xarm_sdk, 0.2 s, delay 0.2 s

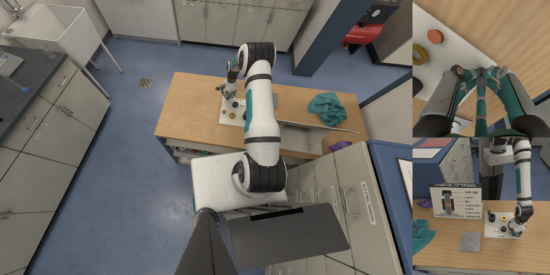R 689 -86 59, 1 0 -100, 81 -58 1, 20, tips 0 -18 146, 18 -6 146, 11 14 146, -10 14 146, -17 -6 146. Base. Camera 3 178 934, 39 -6 -92, -15 -99 0
arm.set_servo_cartesian([689.4, -86.0, 58.9, 179.7, -0.2, 54.3])
arm.set_gripper_position(106)
arm.move_thumb(0.0, -18.4, 145.8)
arm.move_index(17.8, -5.5, 146.3)
arm.move_middle(10.5, 14.5, 146.4)
arm.move_ring(-10.2, 13.9, 146.0)
arm.move_little(-16.6, -5.8, 145.9)
base.move(0.0, 0.0, 0.0)

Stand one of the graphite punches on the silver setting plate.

arm.set_servo_cartesian([677.8, -173.7, 73.2, 179.8, -0.1, 54.2])
arm.set_gripper_position(25)
arm.move_thumb(0.0, -5.3, 138.7)
arm.move_index(-2.6, 1.1, 133.9)
arm.move_middle(-1.9, -2.9, 134.0)
arm.move_ring(1.8, -2.1, 134.0)
arm.move_little(2.5, 1.1, 134.7)
base.move(-0.1, 0.0, 0.0)
